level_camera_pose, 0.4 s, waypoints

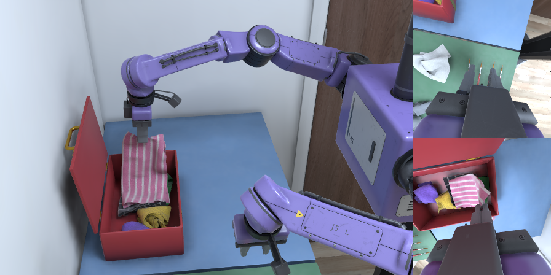R -188 693 1007, -8 99 10, -12 -11 99, 4. L 84 700 618, -4 93 38, 99 0 10, 34. Base. Camera 890, -1 57 82, 100 2 0
R453673502492599510488489599004 L521675404496593538599500510034 B500500500

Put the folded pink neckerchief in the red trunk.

R451682510490598517491482598002
